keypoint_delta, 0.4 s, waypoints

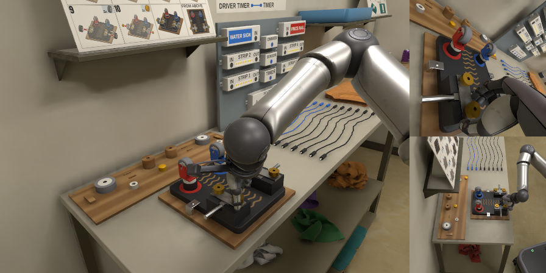R 49 350 473, 0 100 0, 8 0 100, 36, tips 12 14 104, 20 63 105, 5 63 105, -8 34 55. Base. Camera 426, -2 40 92, 100 5 0

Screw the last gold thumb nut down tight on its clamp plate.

R500500500515500506485500495t500501500i500500500m500501500r500501500 B500500500
